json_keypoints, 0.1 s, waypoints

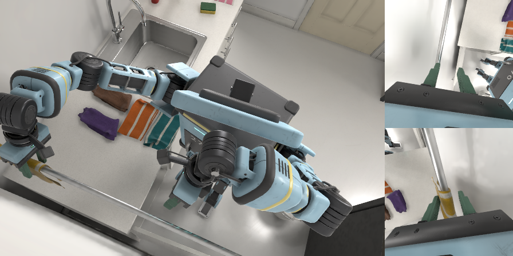R 512 -330 1421, 31 8 -95, 92 22 32, 45. L 362 25 1486, 39 -20 -90, -91 -20 -36, 42. Base. Camera 479 104 2173, -39 -20 -90, -59 81 7
{"right": {"points": [474.5, -339.4, 1534.4, 481.9, -337.2, 1410.4, 541.4, -323.2, 1431.0]}, "left": {"points": [315.1, 49.0, 1594.2, 333.7, 19.3, 1475.3, 390.6, 31.5, 1497.5]}, "base": [0.0, 0.0, 0.000]}

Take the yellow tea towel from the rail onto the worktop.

{"right": {"points": [474.4, -339.6, 1534.5, 486.0, -336.4, 1411.9, 537.2, -324.3, 1429.6]}, "left": {"points": [315.5, 49.0, 1594.5, 333.3, 19.6, 1475.4, 390.4, 31.0, 1497.4]}, "base": [-0.3, -0.1, 0.000]}
